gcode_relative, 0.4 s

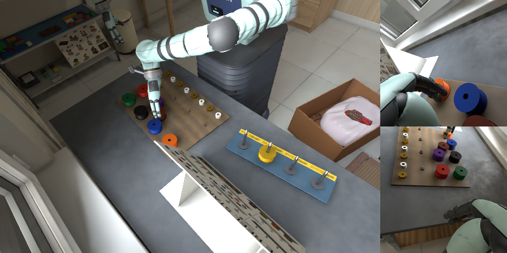R 423 -367 901, -45 -3 -89, 64 69 -34, 81, tips 13 -10 103, 18 89 104, 3 90 105. L 578 63 828, 0 1 -100, -57 -82 0, 66, tips 12 0 105, 20 -79 105, 5 -78 105. Base. Camera 873 617 1500, -38 -47 -80, -72 70 -7

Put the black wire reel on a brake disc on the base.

T2 G91 G1 X25.5 Y-71.3 Z-14.0 A-0.1 B0.1 C-2.2 S65.7
